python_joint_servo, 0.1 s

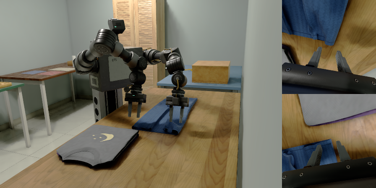R joints 117 6 -124 116 -71 6 -107, 481 -162 78, 18 -30 -94, -86 -51 0, 41. L joints 97 -8 -108 43 -61 21 88, 686 -43 76, 17 -29 -94, 86 51 0, 41. Torso joints 621. Base. Camera 1504 -849 527, -78 57 -26, 59 80 -4
right.servo_j([2.035, 0.098, -2.157, 2.026, -1.245, 0.098, -1.872])
right.gripper.move(0.041)
left.servo_j([1.694, -0.141, -1.890, 0.745, -1.065, 0.360, 1.544])
left.gripper.move(0.041)
torso.move(0.621)
base.move(0.000, 0.000, 0.000)

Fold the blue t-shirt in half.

right.servo_j([2.023, 0.096, -2.163, 2.017, -1.243, 0.088, -1.875])
left.servo_j([1.685, -0.139, -1.892, 0.743, -1.058, 0.355, 1.540])
